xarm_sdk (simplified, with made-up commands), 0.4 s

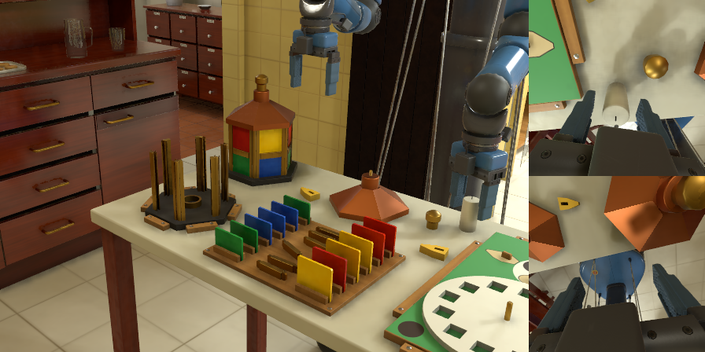R 449 -105 205, 0 0 -100, 0 -100 0, 94. L 458 311 41, 0 0 -100, -26 -97 0, 58. Base. Camera 1486 756 526, -66 -65 -38, -70 71 1
right.set_servo_cartesian([449.1, -104.9, 204.6, 180.0, 0.0, 0.0])
right.set_gripper_position(850)
left.set_servo_cartesian([458.3, 311.3, 41.0, -179.9, 0.1, -14.9])
left.set_gripper_position(524)
base.move(0.0, 0.0, 0.0)

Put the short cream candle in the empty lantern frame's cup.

left.set_servo_cartesian([458.7, 311.5, 42.2, -179.9, 0.0, -14.9])
left.set_gripper_position(163)
